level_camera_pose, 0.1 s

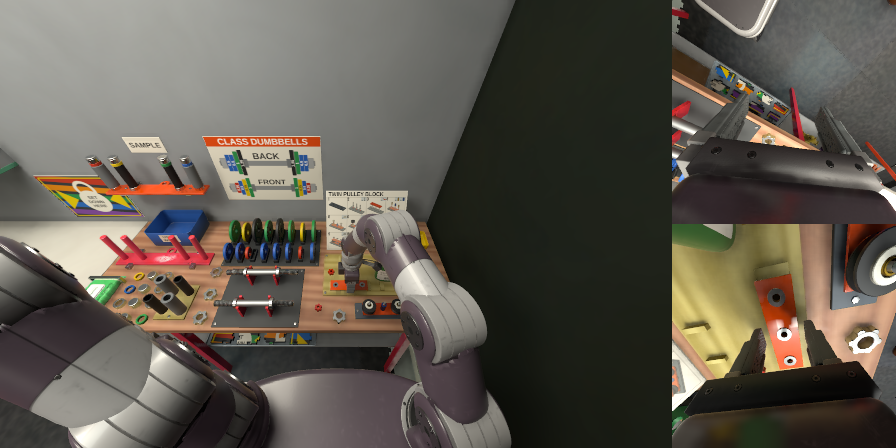R 55 758 452, 0 100 0, 0 0 -100, 55. L -401 638 141, 1 100 0, -91 0 -42, 94. Base. Camera 1541, 0 70 71, 100 0 0
R514690363500600500500500400055 L400660285501600500409500458094 B500500500

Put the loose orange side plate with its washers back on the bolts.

R513692363500600500500500400055
